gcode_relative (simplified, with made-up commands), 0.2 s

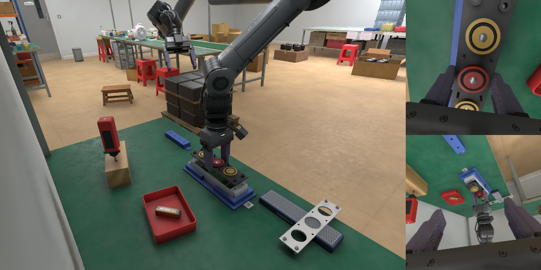R 304 54 312, 11 64 -76, -98 18 0, 94. L 356 412 81, 0 0 -100, 99 17 0, 57. Base. Camera 685 951 515, -41 -78 -47, -88 47 -2

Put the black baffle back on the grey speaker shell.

T2 G91 G1 X0.7 Y-1.3 Z-10.2 A-0.1 B-0.2 C0.2 S46.9
